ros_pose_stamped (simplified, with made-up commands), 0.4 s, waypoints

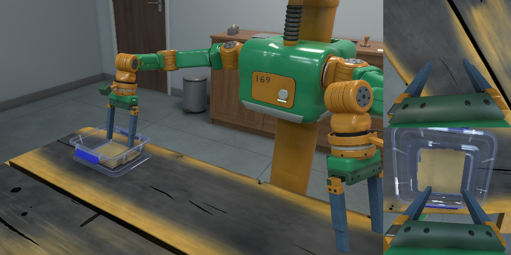R 427 -333 39, 25 4 -97, 12 -99 -1, 80. L 439 343 94, 13 32 -94, 94 -33 2, 80. Camera 926 401 474, -68 -60 -42, -66 75 0
right_pose: {position: {x: 0.4271, y: -0.3327, z: 0.0388}, orientation: {x: -0.990, y: -0.057, z: -0.129, w: 0.012}}
right_gripper: {position: 0.0800}
left_pose: {position: {x: 0.4387, y: 0.3426, z: 0.0940}, orientation: {x: -0.801, y: -0.572, z: -0.148, w: 0.093}}
left_gripper: {position: 0.0800}

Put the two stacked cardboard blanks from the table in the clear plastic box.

right_pose: {position: {x: 0.4168, y: -0.3285, z: 0.1038}, orientation: {x: -0.990, y: -0.060, z: -0.128, w: 0.012}}
left_pose: {position: {x: 0.4387, y: 0.3435, z: 0.0939}, orientation: {x: -0.802, y: -0.572, z: -0.148, w: 0.090}}
